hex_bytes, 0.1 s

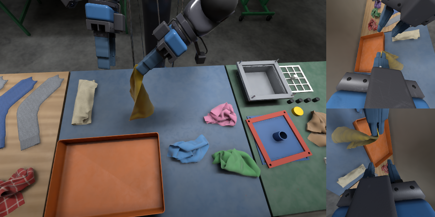R -132 321 265, -6 75 -66, -1 -66 -75, 39. L -36 322 252, -73 61 -32, 1 47 88, 2. Base. Camera 704, 5 92 39, 100 -6 0

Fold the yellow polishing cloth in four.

76D79A84284D8CE81F9347E58057E781C798813FEF800800800
